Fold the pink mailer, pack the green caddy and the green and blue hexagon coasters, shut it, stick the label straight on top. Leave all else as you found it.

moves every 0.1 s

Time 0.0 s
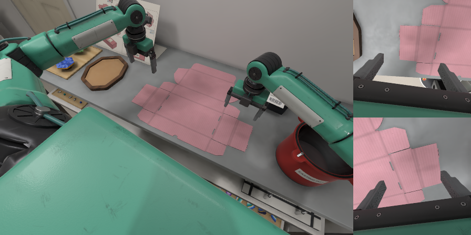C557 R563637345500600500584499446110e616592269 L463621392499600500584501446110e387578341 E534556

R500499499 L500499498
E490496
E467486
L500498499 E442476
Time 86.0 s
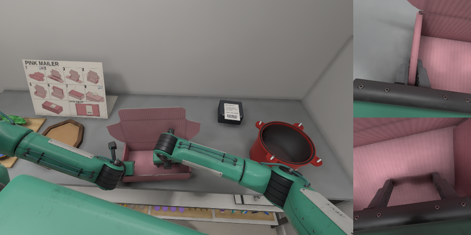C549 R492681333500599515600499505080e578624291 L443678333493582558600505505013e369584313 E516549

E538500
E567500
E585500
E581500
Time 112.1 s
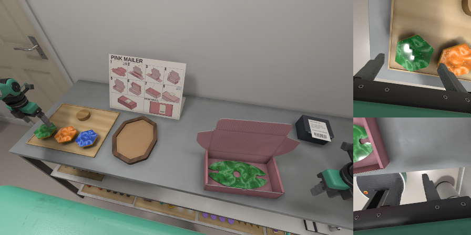C549 R619647292500600501599500488040e663568213 L333660373500600500598500482107e354563293 E512549

hold
L500499499
hold
L501502498
L502515497
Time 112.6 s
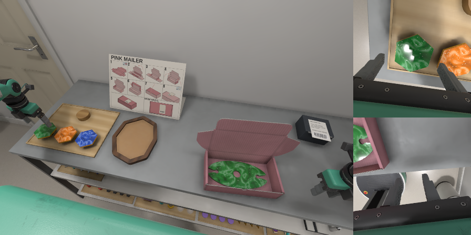C549 R619647292500600501599500488040e663568213 L334662373500600500598500482107e353563293 E512549

L502528496e508508511
R500500499 L502528496
L501518498
L501513498
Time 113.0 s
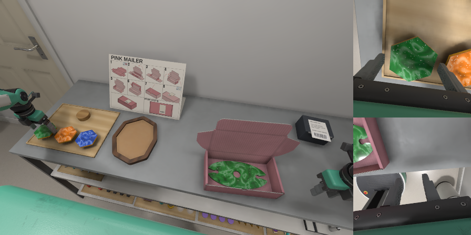C549 R619647292500600501599500488040e663568212 L334673372500600500598500482107e356567297 E512549

L501510499
L500506499
hold
hold
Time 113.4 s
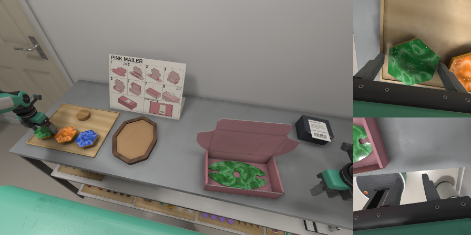C549 R619647292500600501599500488040e663568213 L334675372500600500598500482107e357569298 E512549

L501498499500500500474
hold
hold
hold
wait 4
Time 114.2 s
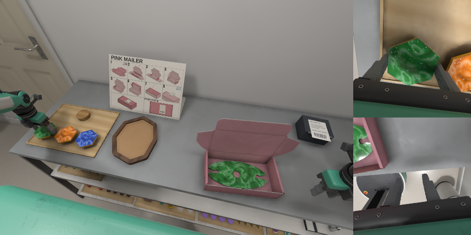C549 R619647292500600501599500488040e663568213 L334675372500600499598500482089e357569298 E512549

L501486499
L503472498
L512462493
L524460487
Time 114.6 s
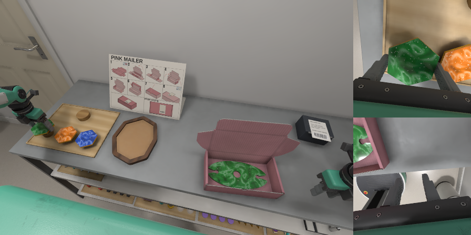C549 R619647292500600500599500488040e663568212 L336666371500600500598500482089e353564293 E512549

L537471484
L547487483
L552496483500499500500
L552498483
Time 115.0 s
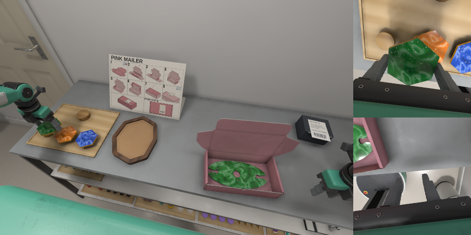C549 R619647292500600500599500488040e663568213 L358658364499600500598501483089e348560282 E512549

L553499483
L552499483e500497501
L552498483500499499500e501498504
L552498483e502498508
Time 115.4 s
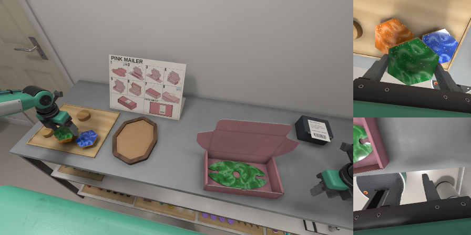C549 R619647292500600501599500488040e663568213 L377658358499600500599501484089e348560282 E512549

L552499483
L553498483
L552499482
L552498483500499499500
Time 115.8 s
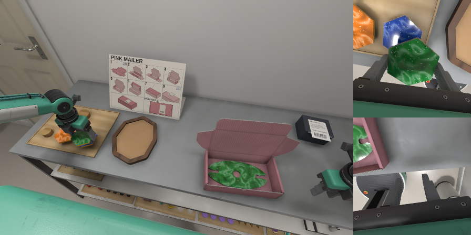C549 R619647292500600501599500488040e663568213 L400658351499600500599501484089e350560287 E512549

L552498483
L552499483e514501526
L552499483e517499530
L552498483500499500500
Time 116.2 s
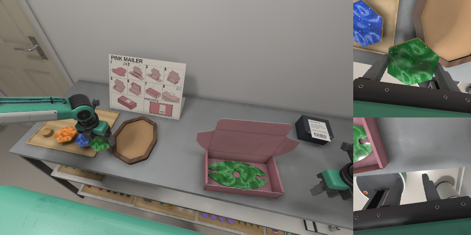C549 R619647292500600501599500488040e663568213 L422657345500600500599500485089e355560297 E512549

L553498483
L553498482
L552498483500500499500
L552498483500499499500e532504535
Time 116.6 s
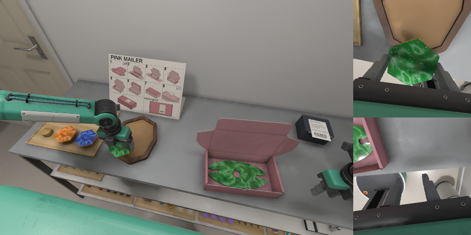C549 R619646292500600501599500488040e662568213 L444656338499600500599501486089e365562311 E512549

L552499482e538506536
L552499482e541507535
L552498482e543508533
L552497483500499499500e544509530
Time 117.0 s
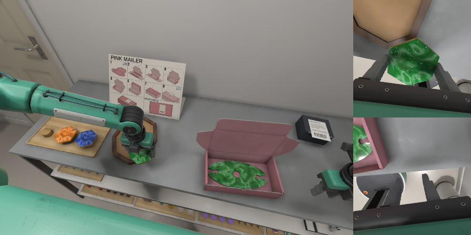C549 R619647292500600501599500488040e662568212 L467656331499600500599501487089e382565326 E512549

L552498482e549510528
L552499483e551509526
L552499483
L552498484500499499500
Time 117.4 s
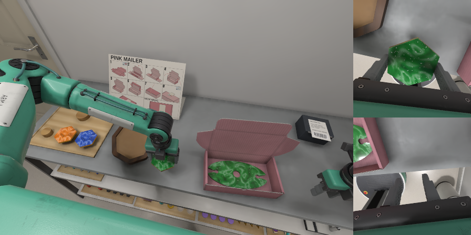C549 R619647292500600501599500488040e662568212 L489656324499600500599501488089e404569337 E512549

L552498486
L552499489e556507512
L552500491
L553500493
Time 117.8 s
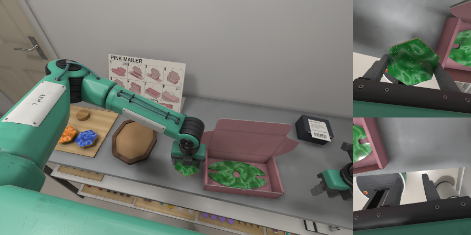C549 R619647292500600501599500488040e662568212 L515656320499600500599501489089e433575343 E512549

L553500495
L553500497e551506499
L553501497e552505496
L553501497e550506493
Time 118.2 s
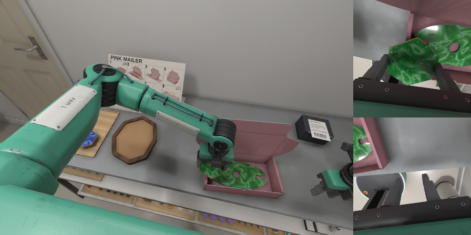C549 R619647292500600501599500488040e662568212 L535657319499600500599501489089e450576343 E512549

L553501498e549506490
L549500498500500499500
L530499499
L509499500
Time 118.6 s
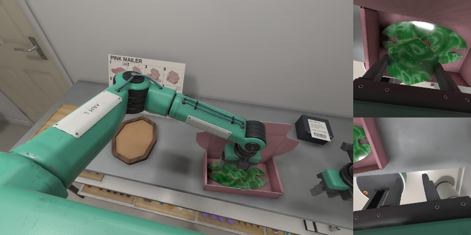C549 R618647292500600501599501488040e661568213 L554658319499600500599501489089e467579339 E512549

hold
L497499500
hold
hold
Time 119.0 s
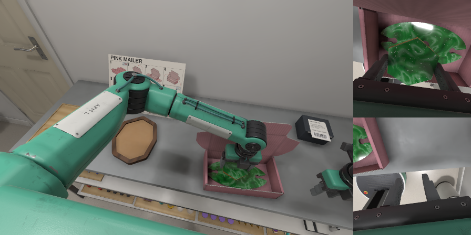C549 R618647292500600501599500488040e662568213 L555658319500600500599500489089e468579339 E512549

hold
L498500500
hold
L498499500
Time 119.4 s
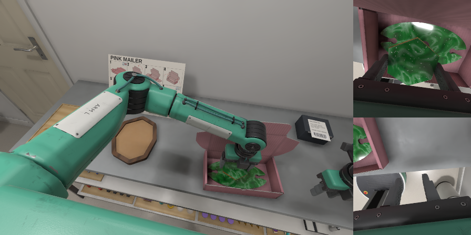C549 R618647292500600501599500488040e662568213 L554658319500600500599500489089e467579339 E512549

hold
hold
L499512502
L499525505
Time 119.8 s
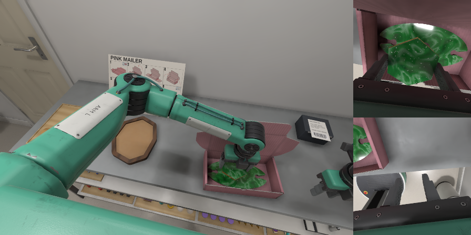C549 R618647292500600501599500488040e662568213 L554662320500600500599500489089e468580339 E512549

L499531505
L500529503
L499526500e506514494
L499523499e505511495
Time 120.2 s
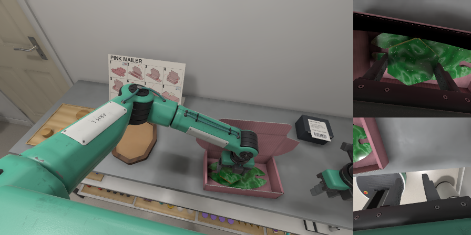C549 R618647292500600501599500488040e662568213 L554674321500600500599500489089e469588336 E512549

L499517500e504509496
L499512499
L499505499
hold
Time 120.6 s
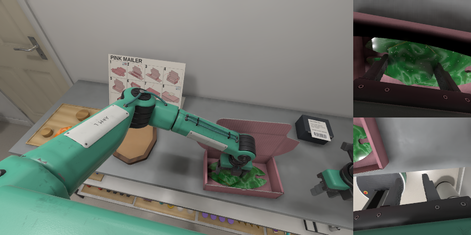C549 R618647292500600501599500488040e662568213 L554679321500600500599500489089e470590335 E512549

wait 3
R498498499
R497498499
hold
hold
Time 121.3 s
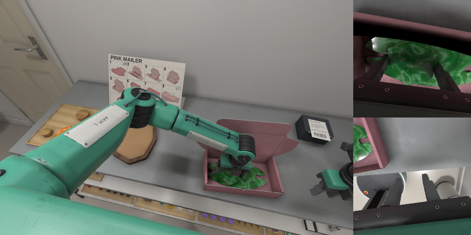C549 R618647292500600501599500488040e662568213 L554679321500600500599500489089e470590335 E512549

hold
L499499499500500500510
hold
hold
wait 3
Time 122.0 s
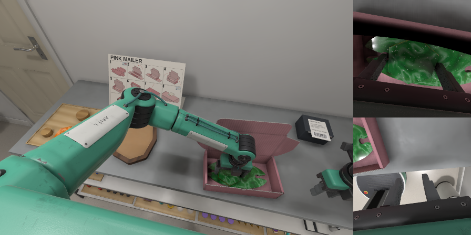C549 R618647292500600501599500488040e662568213 L554679321500600500599500489099e470590335 E512549

L499490499
L499473499
L496459499
L490452497e489473511
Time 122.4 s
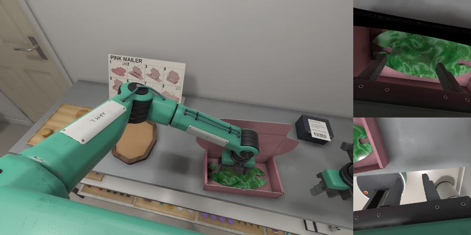C549 R618647292500600501599501488040e662568213 L554666321500600500599500489099e466582338 E512549

L476459498e478474513
L459476501e464482513
L446491503e452491511
L442498504500501500500e449494508
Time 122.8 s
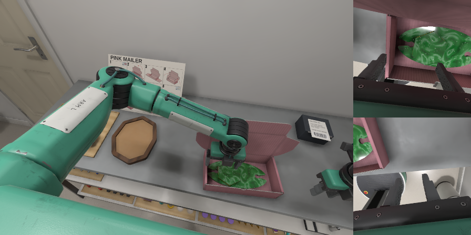C549 R618647292500600501599501488040e661568213 L539657321500600500599500489099e453577342 E512549

L442500503e448494505
L443501503500501501500e448494502
R500499499 L443500505e447492499
L443500507500501501500
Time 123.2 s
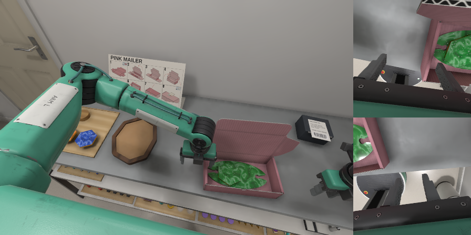C549 R618647292500600501599501488040e662568213 L515657323500600500599500487099e430574343 E512549

L442500508500501501503
L442500509
L443500511500501500500e445489485
L444500512e447487482
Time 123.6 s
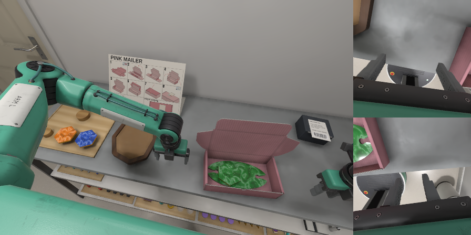C549 R618647292500600501599501488040e662568212 L488657327500600500599500485102e400569336 E512549

L444499513500501501500e447489478
L443499514e449491474
L443500514e452489472
L444500514500501500500e454489469
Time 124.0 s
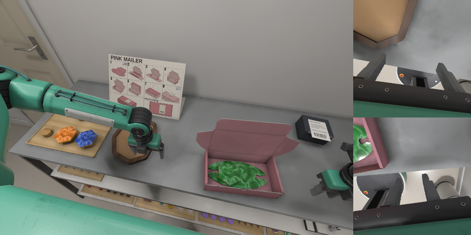C549 R619647292500600501599501488040e662568213 L467657332500600500599500485102e383566327 E512549

L445499515e458491467
L444500515500501501500e461492466
L445500516e466492467
L445501518
